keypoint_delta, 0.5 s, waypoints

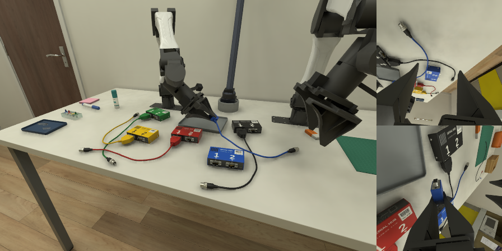R 78 263 597, 69 66 -31, 66 -74 -11, 15. L 305 217 383, -40 91 10, -24 0 -97, 75. Camera 1138, -1 44 90, 100 2 0

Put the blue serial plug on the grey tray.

R466516578498503509487519510 L500500500500500500500500500
